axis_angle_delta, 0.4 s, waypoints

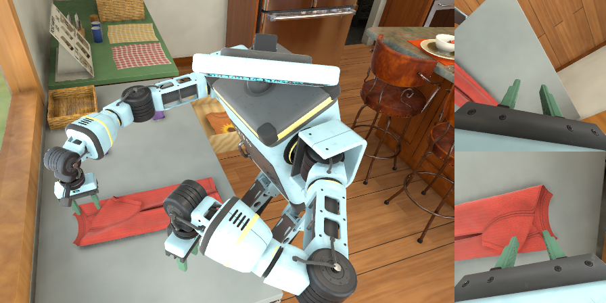R 637 -108 875, -11 1 -99, 98 -16 -11, 50. L 454 264 990, 0 0 -100, 82 58 0, 40. Base. Camera 628 698 1741, -39 -65 -65, -88 48 5

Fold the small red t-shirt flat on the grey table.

right position: 1.1 1.1 -5.6; rotation: -0.09 -0.99 0.08 0.6
left position: 0.0 0.0 0.0; rotation: 0.01 0.18 0.98 0.1
base: 0.0 0.0 0.0
